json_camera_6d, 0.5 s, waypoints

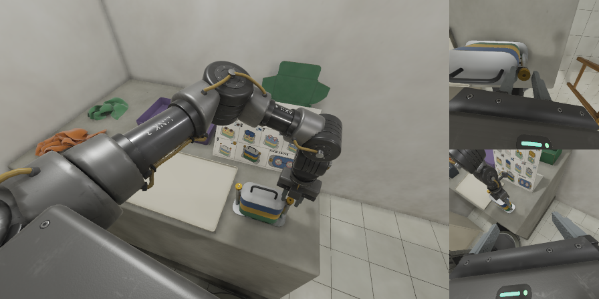R 447 99 297, -31 2 95, 90 -31 30, 110. L 217 166 631, 0 69 73, 87 36 -34, 33. Base. Camera 710, 0 -69 -73
{"right": {"position": [0.447, 0.099, 0.297], "rotation": [-0.302, -0.950, -0.076, 0.903, -0.311, 0.296], "gripper": 0.110}, "left": {"position": [0.217, 0.166, 0.631], "rotation": [0.495, -0.632, 0.596, 0.869, 0.358, -0.342], "gripper": 0.033}, "base": [0.000, 0.000, 0.000]}

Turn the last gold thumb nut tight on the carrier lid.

{"right": {"position": [0.446, 0.099, 0.297], "rotation": [-0.303, -0.950, -0.075, 0.903, -0.311, 0.296], "gripper": 0.110}, "left": {"position": [0.217, 0.166, 0.631], "rotation": [-0.572, -0.597, 0.563, 0.820, -0.417, 0.391], "gripper": 0.033}, "base": [0.000, 0.000, 0.000]}
